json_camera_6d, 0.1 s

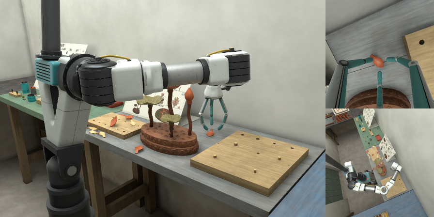R 226 80 1343, 4 92 39, -5 40 -92, 48, tips 0 -30 199, 27 15 200, -26 15 200. Base. Camera 543, -4 -95 -31
{"arm": {"position": [0.226, 0.080, 1.343], "rotation": [0.998, -0.018, -0.061, -0.049, 0.396, -0.917], "gripper": 0.048, "thumb": [0.000, -0.030, 0.199], "index": [0.027, 0.015, 0.200], "middle": [-0.026, 0.015, 0.200]}, "base": [0.000, 0.000, 0.000]}

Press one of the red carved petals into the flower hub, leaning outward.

{"arm": {"position": [0.227, 0.081, 1.342], "rotation": [0.998, -0.020, -0.061, -0.049, 0.394, -0.918], "gripper": 0.048, "thumb": [0.000, -0.030, 0.199], "index": [0.027, 0.015, 0.200], "middle": [-0.026, 0.015, 0.200]}, "base": [0.000, 0.000, 0.000]}
